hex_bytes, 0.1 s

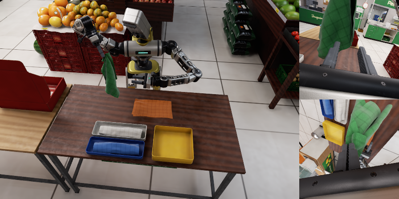R -287 703 1052, 39 84 -37, -24 48 84, 2. L -109 911 1069, -99 -6 9, 9 0 100, 39. Base. Camera 1159, 0 72 69, 100 0 0

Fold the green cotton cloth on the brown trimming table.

800800800800800800F897DE8358AE7FB7E57FFB27800800800
